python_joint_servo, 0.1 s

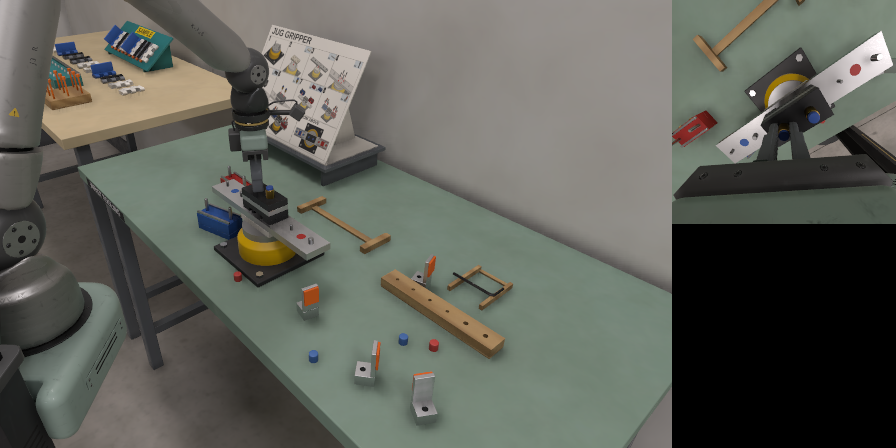R joints 27 20 -16 115 7 46 31, 378 -292 959, 0 0 -100, -98 -21 0, 16. Torso joints 512. Base. Camera -528 -466 1433, 85 2 -53, 2 -100 0
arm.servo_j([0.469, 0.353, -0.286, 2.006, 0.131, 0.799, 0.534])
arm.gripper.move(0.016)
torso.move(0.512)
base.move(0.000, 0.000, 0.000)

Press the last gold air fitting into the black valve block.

arm.servo_j([0.475, 0.353, -0.283, 2.001, 0.138, 0.810, 0.526])
arm.gripper.move(0.031)
base.move(0.000, 0.000, 0.001)
